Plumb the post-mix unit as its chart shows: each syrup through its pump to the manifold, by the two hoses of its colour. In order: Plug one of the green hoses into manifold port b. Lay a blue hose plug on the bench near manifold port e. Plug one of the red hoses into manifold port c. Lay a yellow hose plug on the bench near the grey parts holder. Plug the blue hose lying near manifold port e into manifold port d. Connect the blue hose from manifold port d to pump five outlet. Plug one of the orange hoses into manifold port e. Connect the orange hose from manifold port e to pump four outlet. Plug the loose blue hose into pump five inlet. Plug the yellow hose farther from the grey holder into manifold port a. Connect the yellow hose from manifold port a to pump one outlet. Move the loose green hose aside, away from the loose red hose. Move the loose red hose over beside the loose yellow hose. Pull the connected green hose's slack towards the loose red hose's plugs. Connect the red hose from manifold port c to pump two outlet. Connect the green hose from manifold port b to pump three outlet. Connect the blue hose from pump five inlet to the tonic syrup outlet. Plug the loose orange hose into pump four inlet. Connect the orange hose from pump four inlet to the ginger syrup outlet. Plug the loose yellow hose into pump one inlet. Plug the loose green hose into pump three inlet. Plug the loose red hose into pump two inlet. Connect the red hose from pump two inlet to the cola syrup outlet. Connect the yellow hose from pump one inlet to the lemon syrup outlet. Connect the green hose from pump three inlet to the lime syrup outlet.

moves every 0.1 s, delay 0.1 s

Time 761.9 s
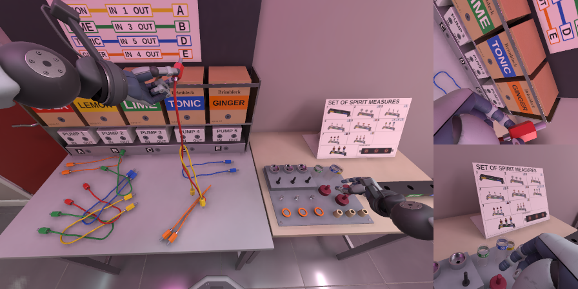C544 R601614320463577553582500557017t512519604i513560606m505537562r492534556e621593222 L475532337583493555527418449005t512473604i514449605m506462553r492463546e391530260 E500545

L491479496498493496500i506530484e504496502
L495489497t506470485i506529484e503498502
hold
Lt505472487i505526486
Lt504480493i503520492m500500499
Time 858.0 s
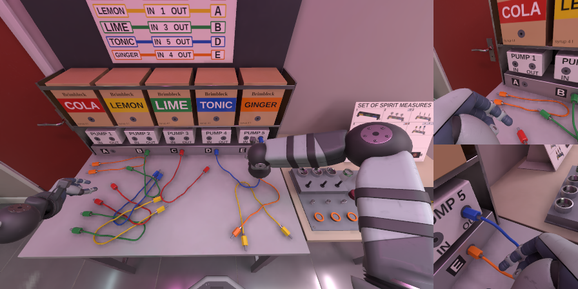C544 R536631362457560568590537524016t513519605i513559605m505536562r492534556e572552302 L396615320537577552581500442017t513482604i513440605m505463562r492466556e374594222 E500545

R499494477499479499500
R500496477500479499500
R500498478500479499500
R500500478500479499500
R499499478500479499500
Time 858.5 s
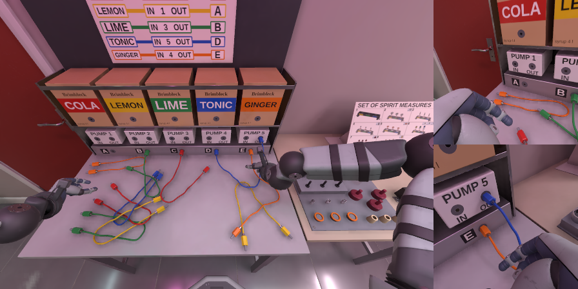C544 R534629350437562546575535556016t513519605i513559605m505536562r492534556e591550292 L396615320537577552581500442017t513482604i513440605m505463562r492466556e374594222 E500545

R499499478500479498500
R499499479501478498500
R499500479501478499500
R499500479501479499500e525516476
R499500478501479499500
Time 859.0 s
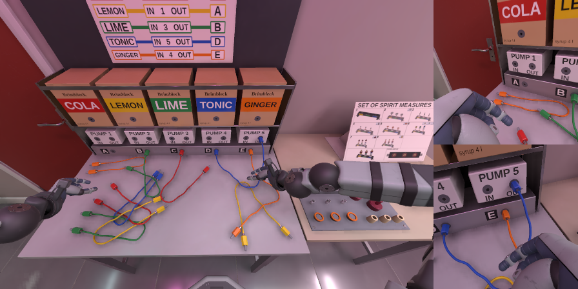C544 R533629338425564520549532581016t513519605i513559605m505536562r492534556e607555279 L396615320537577552581500442017t513482604i513440605m505463562r492466556e374594222 E500545

R499499479500479499500
R498499479501479499500
R498500479501479499500
R498499479501479499500
R498500479501478499500
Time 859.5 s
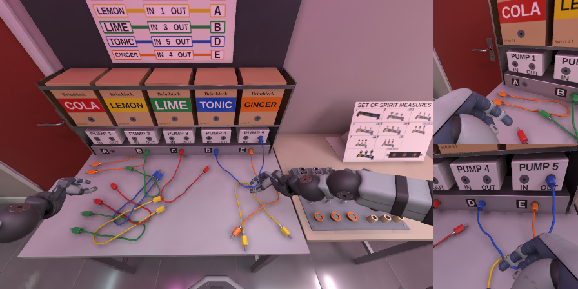C544 R531629326425565491515530594016t513519605i513559605m505536562r492534556e615560270 L396614320537577552581500442017t513482604i513440605m505463562r492466556e374593223 E500545

R498501479501479500500
R498503479501479500500
R498505480502479500500
R498509480502479500500
R498514481501479500500
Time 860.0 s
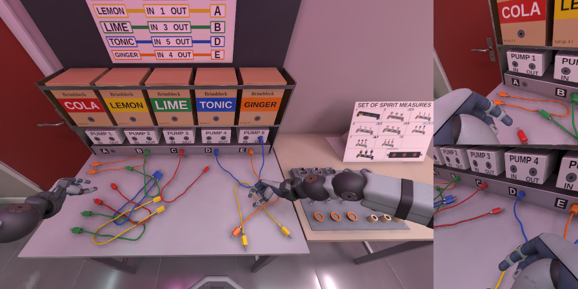C544 R530630315434567465477527594016t513519605i513559605m505536562r492534556e617562267 L396614320537577552581500442017t513482604i513440605m505463562r492466556e374593223 E500545

R498519483501479500500
R497526484502480500500
R497532485502480500500
R498528488501484500500
R499519491501489500500
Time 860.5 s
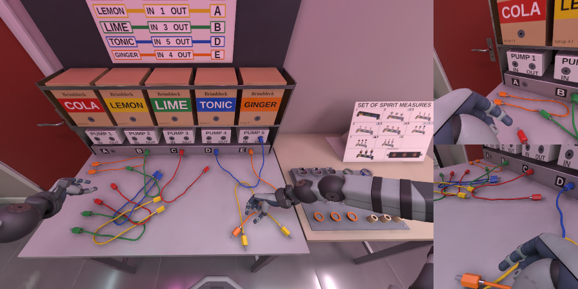C544 R529644306452568445444525579016t513519605i513559605m505536562r492534556e612564275 L396614320537577552581500442017t513482604i513440605m505463562r492466556e374593223 E500545

R500509495
hold
R501500498500500500500
hold
R499500499t500501500i500499500
